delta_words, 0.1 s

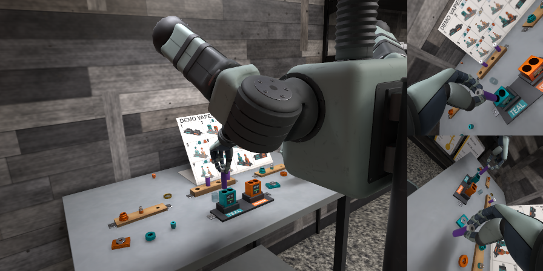R 313 337 943, 0 100 0, -96 0 -27, 11, tips 13 27 104, 20 50 105, 5 51 106, -8 36 47. L 43 302 768, 0 100 0, 52 0 -86, 10, tips 13 -28 104, 20 -50 105, 6 -52 104, -8 -36 47. Base. Camera 451, -2 24 97, 100 7 0

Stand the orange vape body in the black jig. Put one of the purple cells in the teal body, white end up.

R right 0 close 11t501508498i499495498m500496498r500500500 L down 6 tipaway 1 close 10t502483493i498510496m499509496r500500500 B500500500
